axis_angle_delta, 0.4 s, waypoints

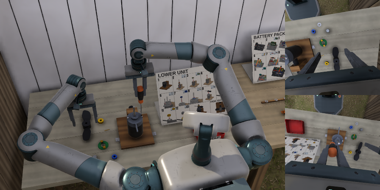R 565 90 1166, 0 0 -100, 12 99 0, 29. L 590 374 1028, 0 0 -100, 9 100 0, 99. Camera -557 356 2287, 69 -17 -70, -27 -96 -3

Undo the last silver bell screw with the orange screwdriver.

right position: 0.0 0.2 0.2; rotation: 0.00 0.00 1.00 36.6; gripper: 0.0
left position: 0.0 0.0 0.0
